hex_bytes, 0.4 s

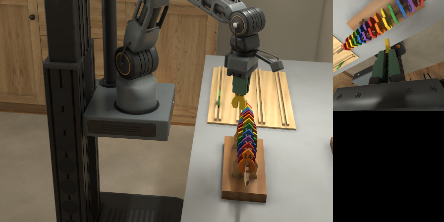R 215 618 1343, 0 100 1, -48 1 -88, 6. Base. Camera 888, 1 46 89, 100 -2 0

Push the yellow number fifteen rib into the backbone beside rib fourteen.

938BAF8987DE803549FFF800800800
